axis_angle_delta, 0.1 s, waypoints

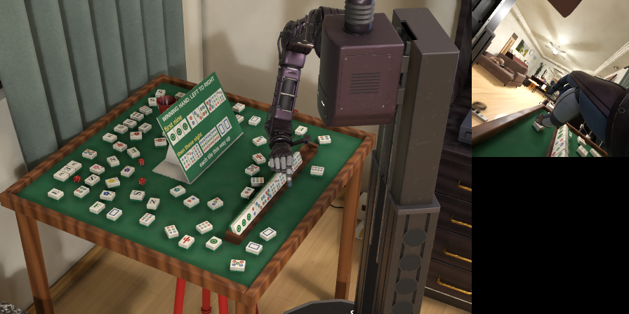R 169 -114 114, -2 74 -67, 16 67 73, 32, tips 13 9 104, 13 70 105, 6 36 62, -8 34 55, -18 33 50. Base. Camera 476 1558 1367, -8 -82 -57, -100 10 0

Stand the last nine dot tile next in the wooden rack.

position: 0.9 -2.9 -0.6; rotation: -0.48 0.59 0.65 19.4; thumb: 0.0 0.0 0.0; middle: 0.0 0.0 0.0; ring: 0.0 0.0 0.0; little: -0.1 0.0 -0.1
base: 0.0 0.0 0.0
